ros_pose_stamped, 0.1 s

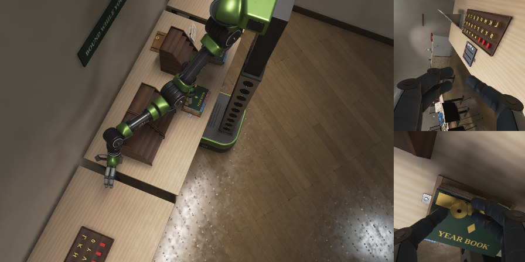R 189 260 88, 1 -1 -100, 42 -91 1, 33, tips 0 -26 145, 12 25 146, -12 25 146. L 358 923 301, -19 91 -37, 13 -35 -93, 18, tips 0 18 146, 12 -17 147, -12 -17 147. Base. Camera -12 1059 1723, 5 -35 -94, -94 -33 7
right_pose: {position: {x: 0.1887, y: 0.2603, z: 0.0881}, orientation: {x: 0.977, y: 0.215, z: 0.001, w: 0.007}}
right_gripper: {position: 0.0334}
right_thumb: {thumb_x: 0.0000, thumb_y: -0.0259, thumb_z: 0.1450}
right_index: {index_x: 0.0115, index_y: 0.0247, index_z: 0.1462}
right_middle: {middle_x: -0.0115, middle_y: 0.0247, middle_z: 0.1461}
left_pose: {position: {x: 0.3584, y: 0.9231, z: 0.3006}, orientation: {x: -0.821, y: -0.109, z: 0.042, w: 0.559}}
left_gripper: {position: 0.0178}
left_thumb: {thumb_x: 0.0000, thumb_y: 0.0178, thumb_z: 0.1458}
left_index: {index_x: 0.0115, index_y: -0.0170, index_z: 0.1469}
left_middle: {middle_x: -0.0115, middle_y: -0.0172, middle_z: 0.1467}
base: {forward: 0.0000, left: 0.0000, turn_left: 0.000}

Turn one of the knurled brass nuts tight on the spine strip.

right_pose: {position: {x: 0.1889, y: 0.2621, z: 0.0884}, orientation: {x: 0.858, y: 0.514, z: 0.003, w: 0.000}}
right_gripper: {position: 0.0333}
right_thumb: {thumb_x: 0.0000, thumb_y: -0.0259, thumb_z: 0.1449}
right_index: {index_x: 0.0115, index_y: 0.0248, index_z: 0.1462}
right_middle: {middle_x: -0.0115, middle_y: 0.0244, middle_z: 0.1461}
left_pose: {position: {x: 0.3585, y: 0.9236, z: 0.3003}, orientation: {x: -0.821, y: -0.109, z: 0.042, w: 0.558}}
left_gripper: {position: 0.0176}
left_thumb: {thumb_x: 0.0000, thumb_y: 0.0179, thumb_z: 0.1460}
left_index: {index_x: 0.0115, index_y: -0.0174, index_z: 0.1465}
left_middle: {middle_x: -0.0115, middle_y: -0.0171, middle_z: 0.1467}
